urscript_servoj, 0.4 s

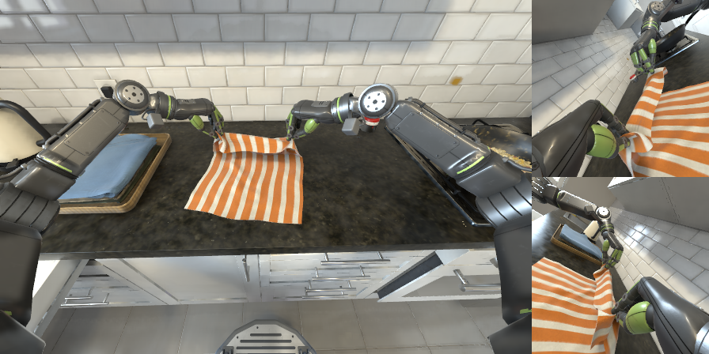R joints 80 43 -66 92 99 -48 -19, 567 -73 1055, 21 36 -91, 44 80 42, 0, tips 12 45 122, 22 48 125, 2 47 124, -12 46 121, -28 49 109. L joints 75 43 -57 78 105 -56 -35, 612 147 1041, 22 -35 -91, -46 79 -41, 0, tips 16 -37 125, 22 -51 126, 9 -51 126, -12 -47 122, -28 -50 110. Torso joints 383. Base. Head 0 45. Camera 105 0 1354, 71 0 -71, 0 -100 0
servoj([1.3897, 0.7522, -1.1435, 1.6117, 1.7319, -0.8339, -0.3310]) # right
rq_move(255) # right
set_thumb([0.012, 0.045, 0.122]) # right
set_index([0.022, 0.048, 0.125]) # right
set_middle([0.002, 0.047, 0.124]) # right
set_ring([-0.012, 0.046, 0.121]) # right
set_little([-0.028, 0.049, 0.109]) # right
servoj([1.3064, 0.7495, -0.9961, 1.3635, 1.8375, -0.9752, -0.6134]) # left
rq_move(255) # left
set_thumb([0.016, -0.037, 0.125]) # left
set_index([0.022, -0.051, 0.126]) # left
set_middle([0.009, -0.051, 0.126]) # left
set_ring([-0.012, -0.047, 0.122]) # left
set_little([-0.028, -0.050, 0.110]) # left
set_torso([0.383])
set_base([0.000, 0.000, 0.0000])
set_head([-0.0013, 0.7851])

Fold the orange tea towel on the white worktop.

servoj([1.3519, 0.7633, -1.1405, 1.6554, 1.7806, -0.8847, -0.4094]) # right
set_thumb([0.019, 0.073, 0.107]) # right
set_index([0.019, 0.029, 0.115]) # right
set_middle([0.005, 0.039, 0.119]) # right
set_little([-0.027, 0.049, 0.109]) # right
servoj([1.2815, 0.7553, -0.9749, 1.3537, 1.9161, -1.0982, -0.7467]) # left
set_thumb([0.019, -0.075, 0.106]) # left
set_index([0.018, -0.029, 0.115]) # left
set_middle([0.005, -0.039, 0.120]) # left
set_little([-0.028, -0.049, 0.110]) # left
set_base([0.000, 0.000, -0.0001])
set_head([0.0000, 0.7851])
